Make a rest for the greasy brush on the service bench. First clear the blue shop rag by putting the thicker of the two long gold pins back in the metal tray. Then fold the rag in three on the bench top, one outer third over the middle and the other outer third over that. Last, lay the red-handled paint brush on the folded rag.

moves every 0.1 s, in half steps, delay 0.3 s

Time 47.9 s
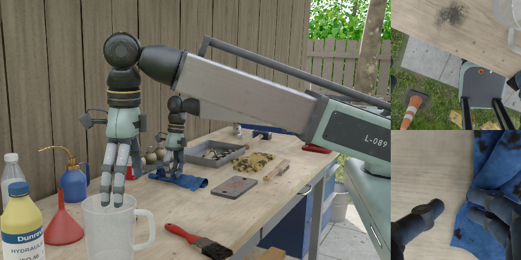C513 R484623605491598484545518587024t500479645i512520646m488520647e511562603 L472570436500600500517500599126t500575645i512426647m488426647e496517438

R499522522504500505500
R492522511502500507500
R481516506504500508500
R473508503505500511500
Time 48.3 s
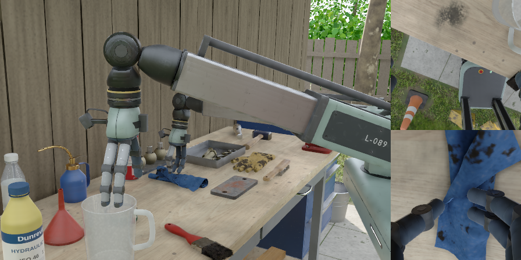C513 R485623614488598483544521587024t500479645i512520646m488520647e514562611 L472570436500600500517500599126t500575645i512426647m488426647e496517438

R466502500508500513500
R462498497508500513500
R459494492508500516500
R458492489507500515500
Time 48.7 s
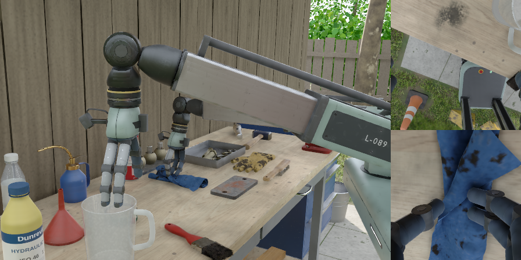C513 R482626616483597485543521588024t500479645i512520646m488520647e514565611 L472570436500600500517500599126t500575645i512426647m488426647e496517438

R459492482507500515500
R459492478508500513500
R463494473508500513500
R468494469506500512500
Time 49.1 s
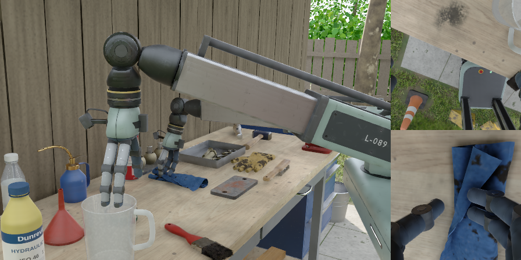C513 R475625615475596489541521589024t500479645i512520646m488520647e512566608 L472570436500600500517500599126t500575645i512426647m488426647e496517438

R474486468505500511500
R483478475
R498472496502500504500
R510474517
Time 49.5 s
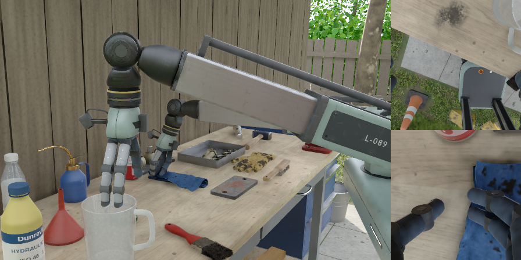C513 R469625611468595493540520590024t500479645i512520646m488520647e510566603 L472570436500600500517500599126t500575645i512426647m488426647e496517438

R518478530
R518484533
R513490522
hold
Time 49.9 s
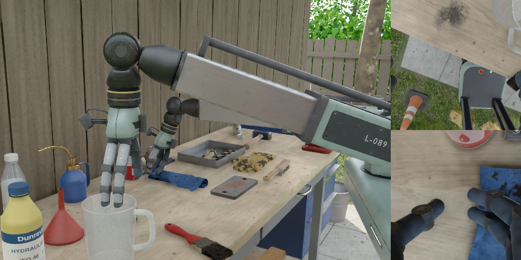C513 R467621609465594494539520590024t500479645i512520646m488520647e510563601 L472570436500600500517500599126t500575645i512426647m488426647e496517438

hold
hold
R517498490498500496500
R535498479496500492500
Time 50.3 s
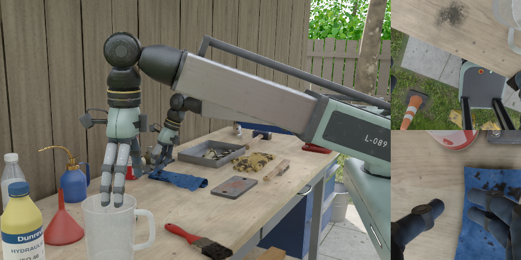C513 R469619613465594494539520590024t500479645i512520646m488520647e512562604 L472570436500600500517500599126t500575645i512426647m488426647e496517438

R563498462492500484500
R584498450491500479500
R595498441489500475500
R600498437488500472500
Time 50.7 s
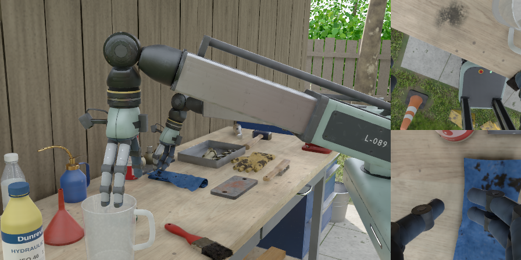C513 R473619611468594493540520590024t500479645i512520646m488520647e514561604 L472570436500600500517500599126t500575645i512426647m488426647e496517438

R599500439487500473500
R592506446490500476500
R575514461493500482500
R555524478495500489500
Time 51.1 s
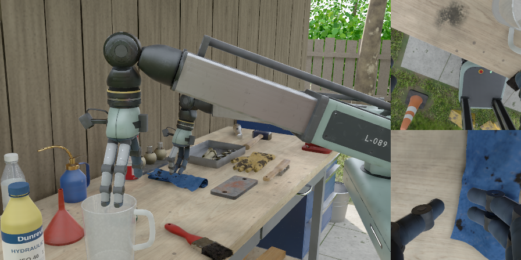C513 R489619601481597487543520588024t500479645i512520646m488520647e521560598 L472570436500600500517500599126t500575645i512426647m488426647e496517438

R535528496
R523528509
R517522517
R515516521
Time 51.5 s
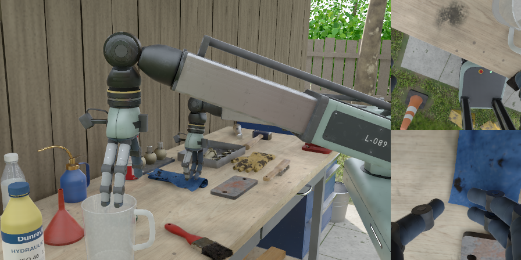C513 R501622595490598483545519587024t500479645i512520646m488520647e528561593 L472570436500600500517500599126t500575645i512426647m488426647e496517438

R515510523
R517504525
R517502525
R518500523
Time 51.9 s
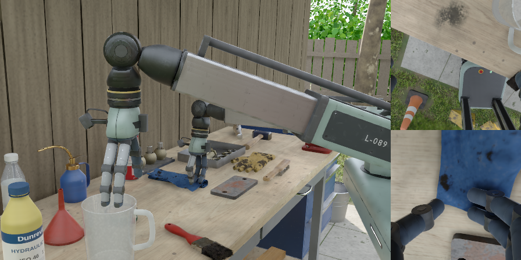C513 R504626598491598483545519587024t500479645i512520646m488520647e531565595 L472570436500600500517500599126t500575645i512426647m488426647e496517438

R516496522
R515490521
R508476513
R503466502
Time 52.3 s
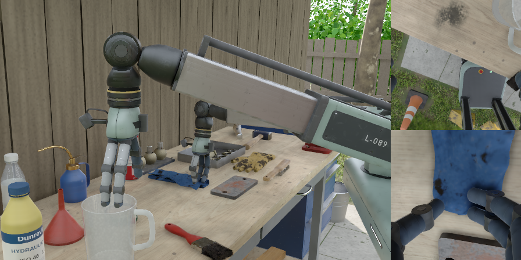C513 R507627602491598483545519587024t500479645i512520646m488520647e533566598 L472570436500600500517500599126t500575645i512426647m488426647e496517438

R499460494
R497464490
R498476493
R498488496
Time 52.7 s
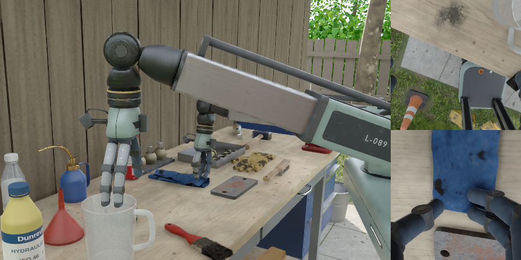C513 R508623604491598483545519587024t500479645i512520646m488520647e535563600 L472570436500600500517500599126t500575645i512426647m488426647e496517438

hold
hold
hold
hold
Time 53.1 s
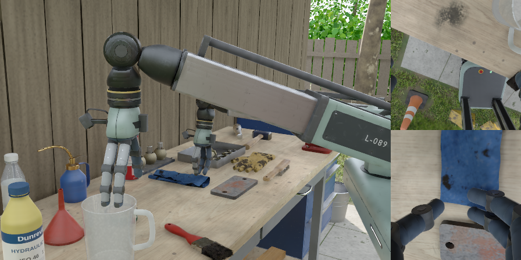C513 R508620603491598483545519587024t500479645i512520646m488520647e535560600 L472570436500600500517500599126t500575645i512426647m488426647e496517438

R501496488501502498500t500494500i500506500m500506500
R502496474t500482500i500518500m500518500
R502494447502504497500t500478500i500522500m500522500
R501494424502508497500
R501492400505510496500
R502492382505512496500
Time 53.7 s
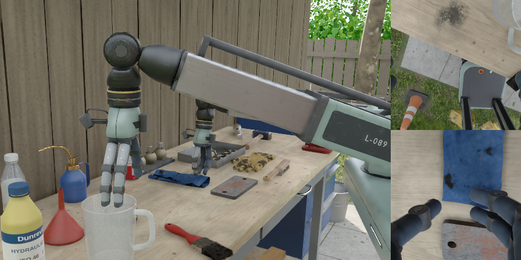C513 R508619601491598483545519587037t500472645i512526647m488526647e534559598 L472570436500600500517500599126t500575645i512426647m488426647e496517438

R502490372505512496500
R502490368504514495500
R502490368505514494500
R502490368506514495500
